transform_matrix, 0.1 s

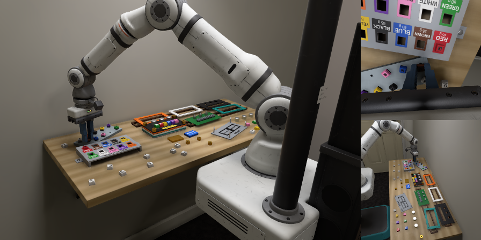R 606 315 40, 1 0 -100, -24 97 0, 14. Camera -328 664 498, 71 -59 -37, -63 -78 3
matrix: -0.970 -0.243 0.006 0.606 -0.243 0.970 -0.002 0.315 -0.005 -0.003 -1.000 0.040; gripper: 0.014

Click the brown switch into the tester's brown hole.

matrix: -0.986 -0.166 0.005 0.590 -0.166 0.986 -0.002 0.313 -0.005 -0.003 -1.000 0.065; gripper: 0.000
